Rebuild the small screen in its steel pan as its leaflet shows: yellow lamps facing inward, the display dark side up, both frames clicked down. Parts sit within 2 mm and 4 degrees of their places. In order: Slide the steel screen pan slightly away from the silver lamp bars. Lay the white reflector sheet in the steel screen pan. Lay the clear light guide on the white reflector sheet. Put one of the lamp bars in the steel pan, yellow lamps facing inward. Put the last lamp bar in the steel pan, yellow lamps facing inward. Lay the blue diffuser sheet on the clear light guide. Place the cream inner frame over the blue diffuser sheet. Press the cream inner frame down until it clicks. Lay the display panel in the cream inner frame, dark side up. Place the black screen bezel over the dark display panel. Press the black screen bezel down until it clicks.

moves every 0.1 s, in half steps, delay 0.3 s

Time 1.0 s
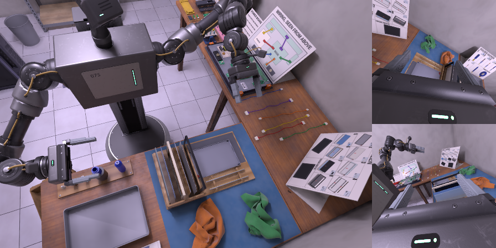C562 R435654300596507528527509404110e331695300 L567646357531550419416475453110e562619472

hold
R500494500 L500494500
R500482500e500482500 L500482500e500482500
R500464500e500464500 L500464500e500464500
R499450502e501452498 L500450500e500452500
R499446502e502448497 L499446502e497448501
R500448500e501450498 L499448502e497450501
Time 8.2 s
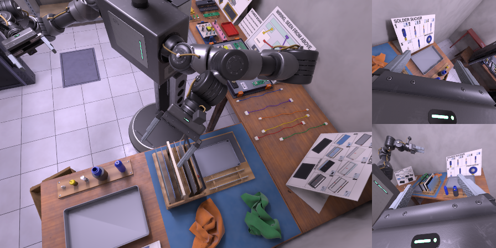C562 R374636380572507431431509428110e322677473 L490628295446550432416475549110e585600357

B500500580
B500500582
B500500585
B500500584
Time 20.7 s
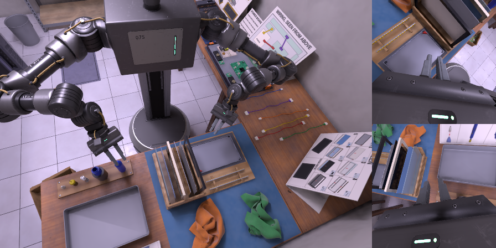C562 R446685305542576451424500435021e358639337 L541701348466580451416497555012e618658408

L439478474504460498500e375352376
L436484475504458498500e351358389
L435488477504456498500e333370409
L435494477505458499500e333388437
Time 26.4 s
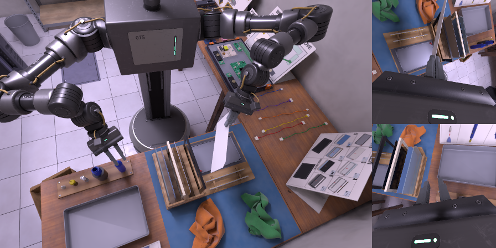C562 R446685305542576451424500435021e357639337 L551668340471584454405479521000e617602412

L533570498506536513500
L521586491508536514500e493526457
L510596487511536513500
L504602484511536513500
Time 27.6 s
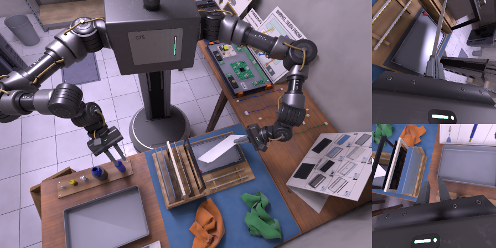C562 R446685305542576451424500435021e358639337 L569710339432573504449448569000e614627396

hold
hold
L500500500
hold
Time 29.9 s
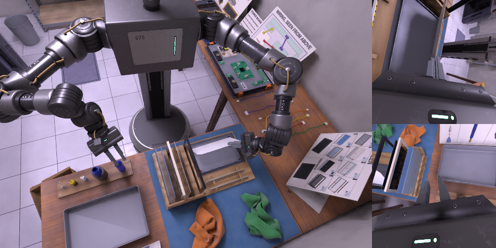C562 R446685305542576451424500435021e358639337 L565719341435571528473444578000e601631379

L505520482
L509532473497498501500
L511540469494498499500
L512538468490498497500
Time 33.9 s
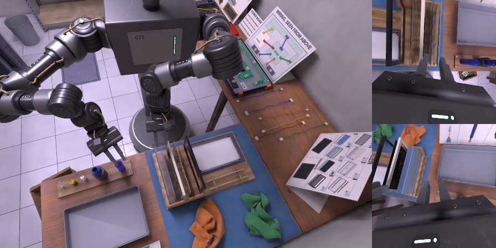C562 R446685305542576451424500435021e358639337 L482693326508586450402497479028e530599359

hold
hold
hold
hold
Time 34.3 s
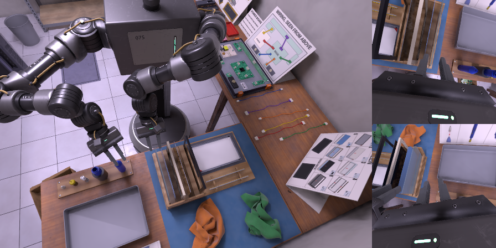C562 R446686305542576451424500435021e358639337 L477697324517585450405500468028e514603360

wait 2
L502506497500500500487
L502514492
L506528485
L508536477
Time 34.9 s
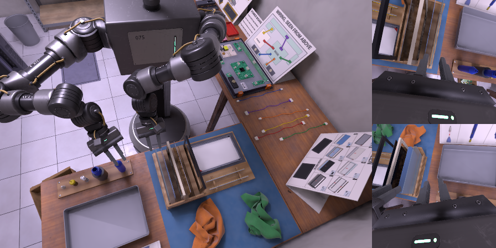C562 R446685305542576451424500435021e358639337 L477697324517585450405500468028e514603360

L509540475
L508538477
L507538479
L507536479
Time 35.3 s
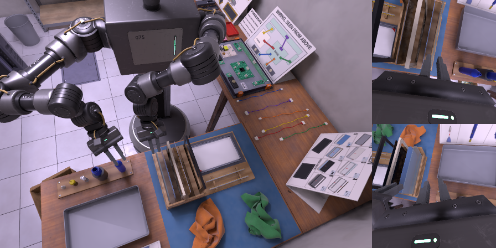C562 R446685305542576451424500435021e358639337 L478701322517585450405500468015e514607358

L507530483
L506524485e511526493
L503518490e511528493
L503512495e513524494
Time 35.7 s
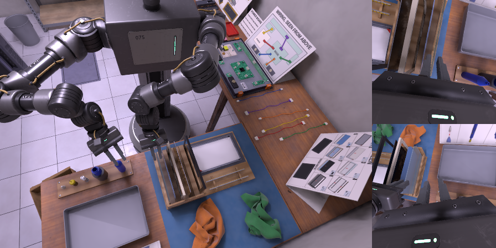C562 R446685305542576451424500435021e358639337 L480709317517585450405500468015e515613357

L502504497
hold
hold
hold
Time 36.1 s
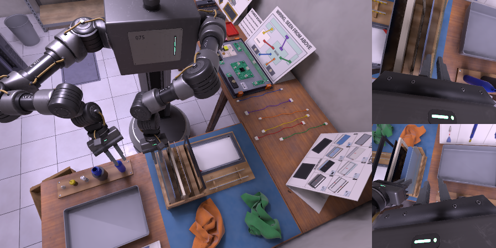C562 R446686305542576451424500435021e358639337 L481714314517585450405500468015e517619355

L499500502500500500485
hold
hold
hold
hold
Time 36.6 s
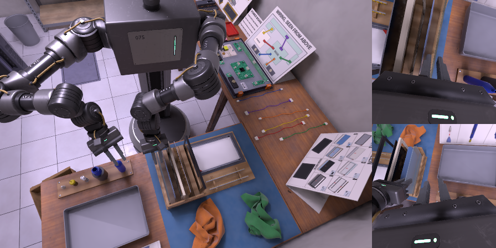C562 R446685305542576451424500435021e358639337 L481714314517585450405500468015e517619355

hold
L500492500
L499480502
L499456502
L500432504
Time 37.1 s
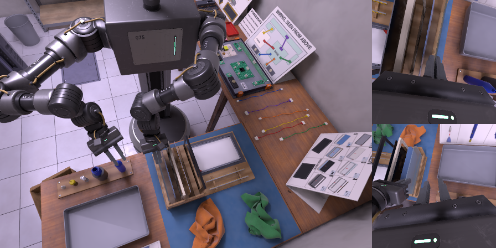C562 R446685305542576451424500435021e358639337 L481714314517585450405500468004e517619355

L499410506
L499396506e507414525
L499388506e501400535
L499386506e504404537
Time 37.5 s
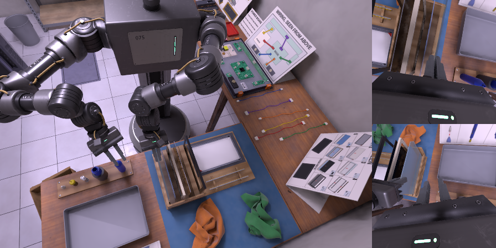C562 R446686305542576451424500435021e358639337 L481706314517585450405501468004e518614356

L508394509499504502500e528428528
L524410511499506502500e553446521
L546436517500512504500e576458516
L566456522499516506500
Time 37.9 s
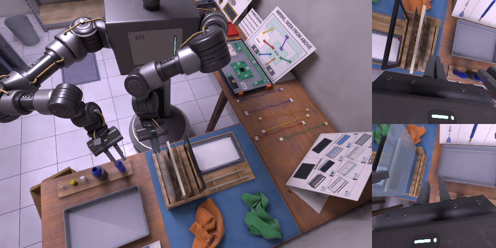C562 R446685305542576451424500435021e358639337 L480682316517585450405500468004e519596362

L584474527499520509500
L597488532499522509500
L602496535501524510500
L604498536501526510500
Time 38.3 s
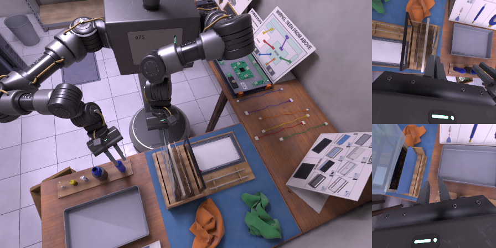C562 R446685305542576451424500435021e358639337 L490670320509585448403496477004e534586365

L604498536501526510500
L605498535499524509500e658532574
L602498535501524510500e648540587
L602496535501524510500e642548602
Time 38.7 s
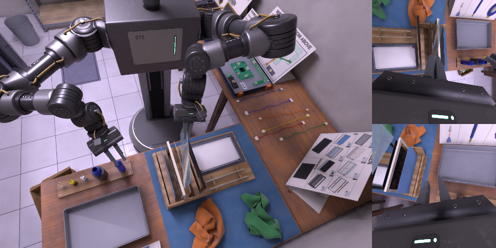C562 R446686305542576451424500435021e357639337 L511669326494586449401489495004e566587371

L604496536501526510500e633558613
L604496536499526511500e613558620
L604496536499526511500e598560623
L601498537499524509500
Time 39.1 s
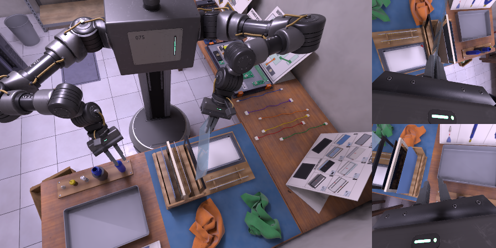C562 R446685305542576451424500435021e358639337 L531669333479585452402482512004e597595388

L594504533501526510500
L582516526501526510500
L568532518503528511500
L552546509505528512500
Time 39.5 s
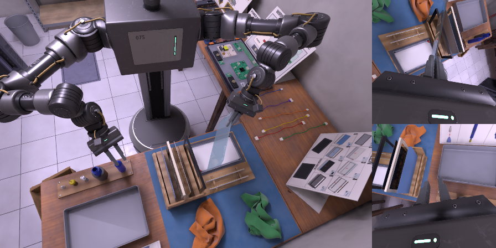C562 R446685305542576451424500435021e358639337 L552668340464583457408475529004e618607412

L537562500507530511500
L524578495507532511500
L511590488507534511500e487528446
L506596485509534512500e480526431
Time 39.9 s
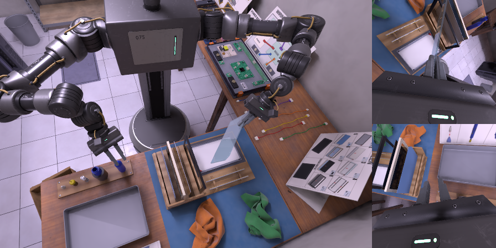C562 R446685305542576451424500435021e358639337 L565675343450581469418467546004e625617423

L503598486509532512500e471528421
L503596486509532512500
L502584488508528509500
L503570490507524508500
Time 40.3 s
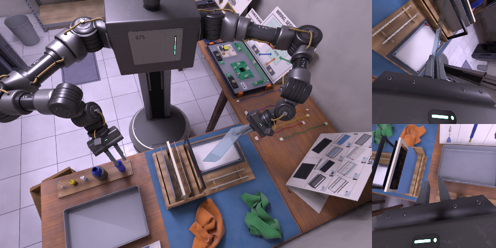C562 R446685305542576451424500435021e358639337 L568694341438577488434456561004e623623414

L501550494504518505500
L500532496502512504500
L501516498
L500506500
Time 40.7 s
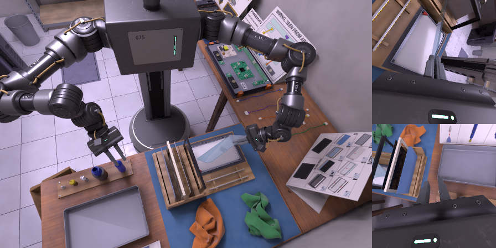C562 R446686305542576451424500435021e358639337 L569710339432573505450448570004e615629397

hold
hold
hold
L500498500501502503500
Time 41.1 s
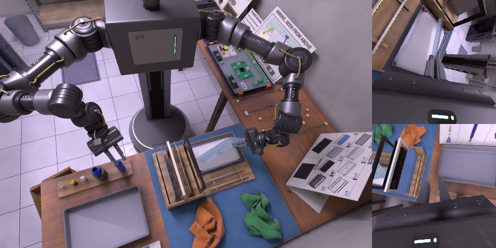C562 R446685305542576451424500435021e358639337 L569714338431572508453448571004e612631392

hold
hold
hold
L499502502500500500500
L499506502
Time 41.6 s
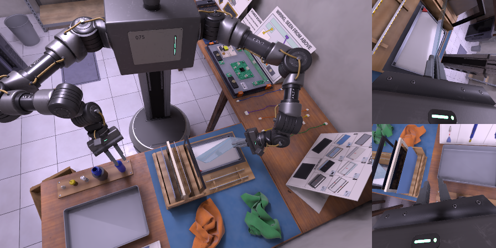C562 R446685305542576451424500435021e358639337 L569714338431572509454447571004e612631392

L499514502500502500500
L500518500500504500500
L497518501502506501500
L495514501502510501500
L491508504502516501500
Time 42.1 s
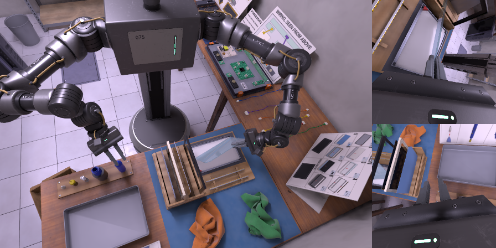C562 R446685305542576451424500435021e358639337 L569716338431572510455447572004e611632391

L490504506502520501500
L487502506503520502500
L487500506503520502500
L487500506502518501500
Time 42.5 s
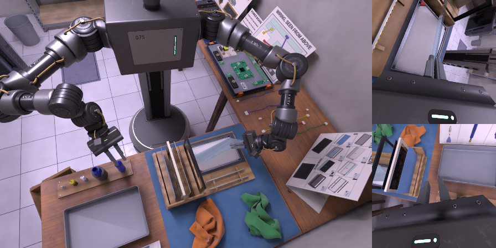C562 R446685305542576451424500435021e358639337 L567718339432571516461446575004e608633387

L489500507502514501500
L493500508
L497500505499502502500
hold
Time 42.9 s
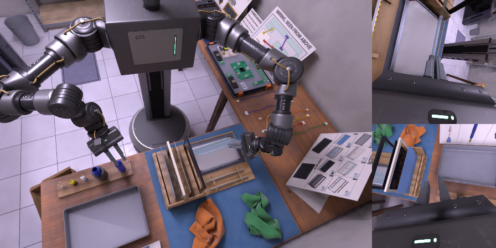C562 R446685305542576451424500435021e358639337 L565719340434571527472444578004e602631380

L498500503
hold
hold
hold
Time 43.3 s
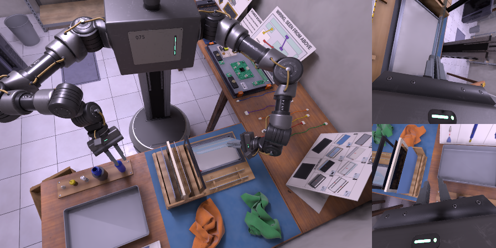C562 R446685305542576451424500435021e358639337 L565719341435570528473444579004e601631379

L501510491502500501524
L505520480
L508532470497500501500
L511536469494500499500
L512536470490500497500
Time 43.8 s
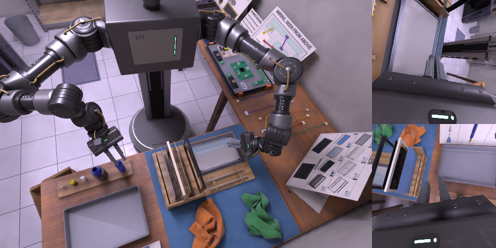C562 R446685305542576451424500435021e358639337 L565719341434570528474444578004e600631379

L511536472489498496500
L509536475489498496500
L508534477489500496500
L507530479489500496500
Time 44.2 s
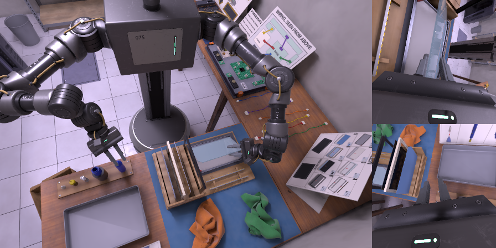C562 R446686305542576451424500435021e358639337 L567726335435571526473446580028e595637374

L506522481490500497500
L505510482494500499500
L506500481497500498500
L505482482
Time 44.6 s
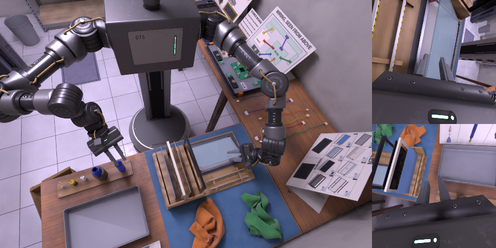C562 R446685305542576451424500435021e358639337 L568733330437575520472453584028e593642373

L504466484
L505452482496500500500
L505452475488500500500
L506464457478498499500
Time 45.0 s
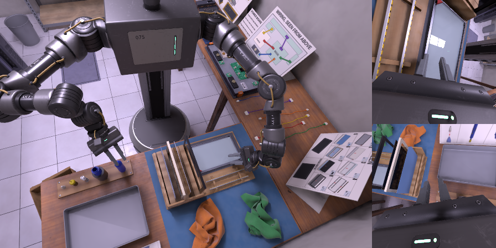C562 R446685305542576451424500435021e358639337 L569733326438576518471456585028e591643371

L508482442469498498500
L508496433463498500500
L508506433462498499500
L507516435462498499500
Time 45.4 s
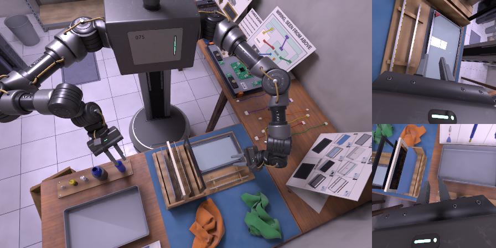C562 R446685305542576451424500435021e358639337 L570724320438577512471463588028e593637372

L507520439466496499500
L505518455475496499500
L503514470482498499500
L502508485
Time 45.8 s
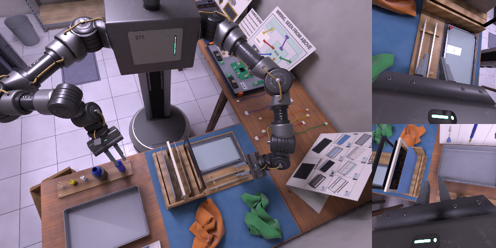C562 R446685305542576451424500435021e358639337 L572725307438578491470487594028e595640374

hold
hold
hold
hold
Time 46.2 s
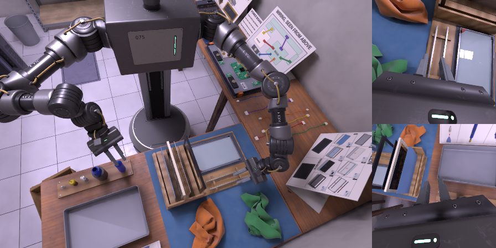C562 R446685305542576451424500435021e358639337 L572728300439576481469499595028e595645374

L498506499
L494512499498500499500
L486520497
L481528494
L479532493500498500500
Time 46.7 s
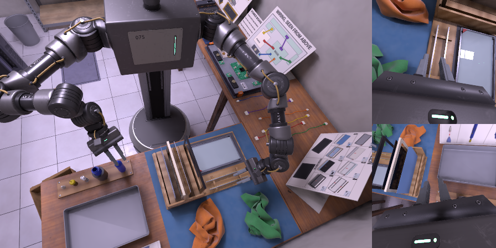C562 R446685305542576451424500435021e358639337 L572729300439576480469499595028e594645374

L479530493
L482524495
L485518494
L490512497
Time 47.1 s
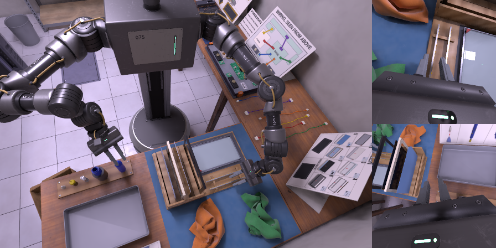C562 R446685305542576451424500435021e358639337 L568734299439576479468500595028e592649373

L494508499
hold
L498500499
hold
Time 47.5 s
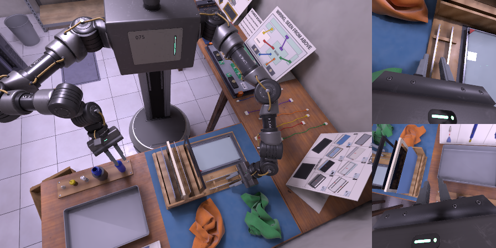C562 R446685305542576451424500435021e358639337 L566738298439576479468500595028e589652372

hold
hold
L500500500500500500472
hold
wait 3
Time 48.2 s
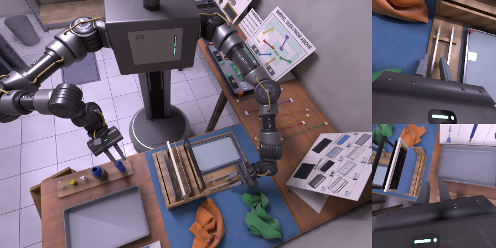C562 R446685305542576451424500435021e358639337 L566738298439576479468500595028e589653372

hold
L501492503
L501476503
L494466515
L482470536499500502500
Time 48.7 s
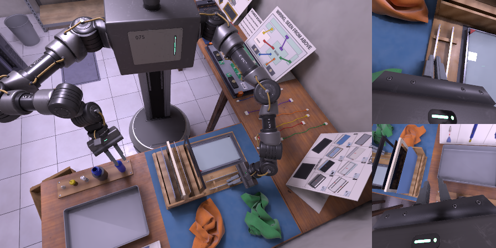C562 R446685305542576451424500435021e358639337 L566738298439576479468500595005e589653372

L472478560498500503500
L464488579499500506500
L462496582498500508500
L466506575
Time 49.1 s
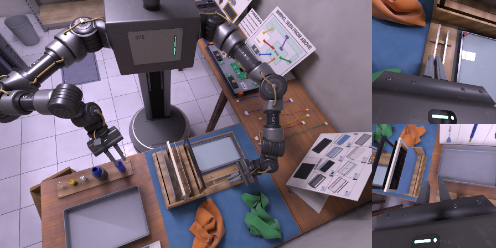C562 R446686305542576451424500435021e358639337 L564733301439576479468501595005e595647375

L476516553500500504500
L488524525
L496522507
hold
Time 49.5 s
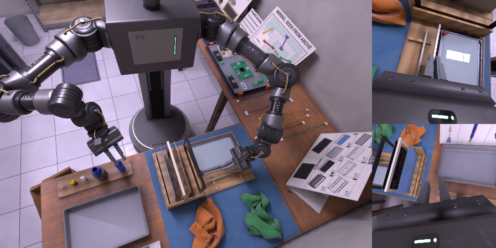C562 R446685305542576451424500435021e358639337 L557732316436574477467501594005e608645387

hold
hold
hold
hold
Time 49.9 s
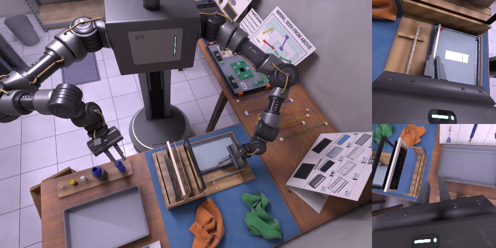C562 R446686305542576451424500435021e358639337 L556736319436573478467500594005e609648389

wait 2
L500502500
L500504500500502500500
L501508498
L501510498
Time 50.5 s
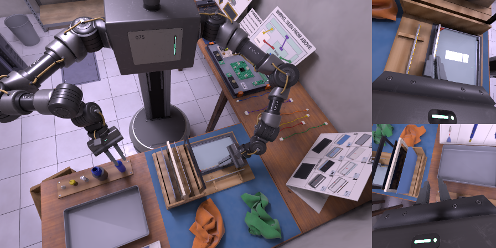C562 R446685305542576451424500435021e358639337 L556736319436573477467500594005e609647389

L501510498501502498500
L501508498
L503506499
L504506500
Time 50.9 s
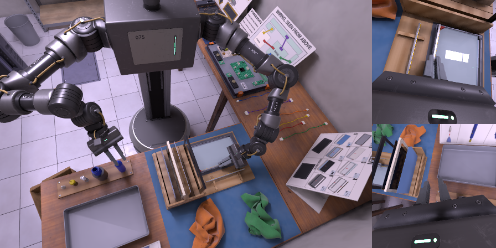C562 R446685305542576451424500435021e358639337 L556737319435573478468500595005e608648388

L506506501499500497500
L508508502500500496500
L506508501503498495500
L505508499503496495500
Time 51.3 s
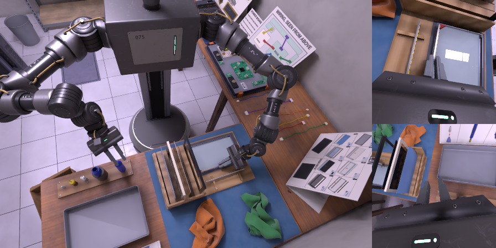C562 R446685305542576451424500435021e358639337 L556738319436573479469500595005e607649388

hold
hold
L501502498500500500500
hold
